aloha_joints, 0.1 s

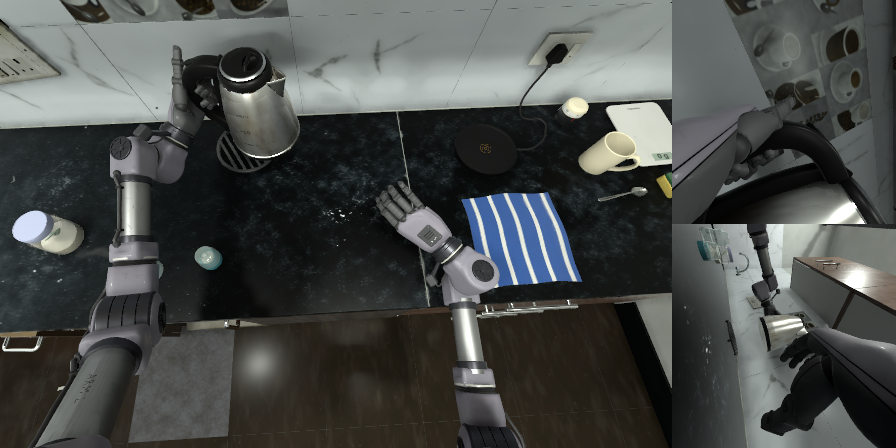R joints -6 8 93 -77 44 43, 506 -132 110, 85 29 -43, 6 77 63, 75, tips 15 2 124, 25 92 126, 5 92 125, -15 92 122, -37 91 109. L joints 31 22 72 121 -35 7, 709 260 280, 35 -88 32, -92 -39 -9, 0, tips 67 -95 80, 21 -35 71, 5 -38 70, -11 -32 56, -26 -31 60. Torso joints 502. Base. Camera 215 1 729, 36 1 -93, 3 -100 0
[0.542, 0.384, 1.257, 2.107, -0.613, 0.116, 0.00, 0.067, -0.095, 0.080, 0.021, -0.035, 0.071, 0.005, -0.038, 0.070, -0.011, -0.032, 0.056, -0.026, -0.031, 0.060, -0.110, 0.131, 1.630, -1.336, 0.770, 0.758, 0.78, 0.015, 0.002, 0.124, 0.025, 0.092, 0.126, 0.005, 0.092, 0.125, -0.015, 0.092, 0.122, -0.037, 0.091, 0.109, 0.502, 0.000, 0.000, 0.000]

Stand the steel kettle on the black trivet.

[0.543, 0.382, 1.260, 2.099, -0.606, 0.142, 0.00, 0.066, -0.095, 0.080, 0.021, -0.037, 0.066, 0.005, -0.042, 0.068, -0.011, -0.034, 0.054, -0.026, -0.033, 0.056, -0.108, 0.129, 1.628, -1.337, 0.770, 0.757, 0.78, 0.015, 0.002, 0.124, 0.025, 0.092, 0.126, 0.005, 0.092, 0.125, -0.015, 0.092, 0.122, -0.037, 0.092, 0.108, 0.503, 0.000, 0.000, 0.001]
